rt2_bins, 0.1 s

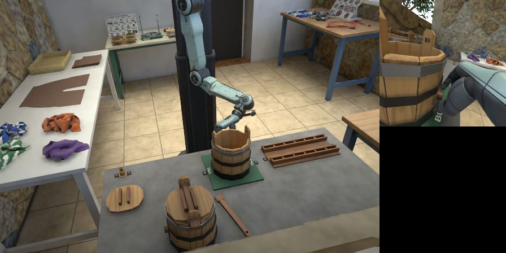R 486 142 69, 49 -12 -86, 23 -94 26, 19, tips 20 29 149, 20 83 150, 8 52 89, -13 48 79. Base. Camera 1584 55 935, -83 -7 -56, -3 100 -8

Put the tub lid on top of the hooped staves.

0 127 128 128 128 128 128 213 128 128 128 128 128 128 128 128 128 128 128 128 128 128 128
